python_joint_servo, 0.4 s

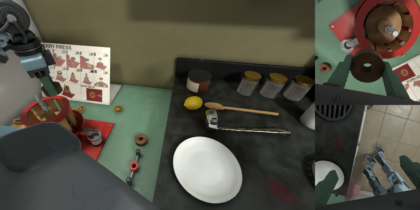R joints 139 58 -75 117 -57 115 -72, 349 -276 1225, 0 0 -100, -64 -76 -1, 110. L joints -31 78 76 113 -88 115 -10, 301 553 1078, 0 0 -100, 38 92 0, 52. Torso joints 451. Base. Head 33 43. Camera 157 45 1371, 61 40 -68, 54 -84 0
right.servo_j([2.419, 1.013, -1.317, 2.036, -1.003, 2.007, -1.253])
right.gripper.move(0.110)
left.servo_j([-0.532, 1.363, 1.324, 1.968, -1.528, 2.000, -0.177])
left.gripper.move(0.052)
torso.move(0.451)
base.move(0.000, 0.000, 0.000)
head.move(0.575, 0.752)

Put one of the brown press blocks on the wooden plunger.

right.servo_j([2.423, 1.012, -1.315, 2.034, -1.002, 2.010, -1.253])
left.servo_j([-0.702, 1.266, 1.497, 1.872, -1.595, 2.000, -0.395])
left.gripper.move(0.042)
torso.move(0.450)
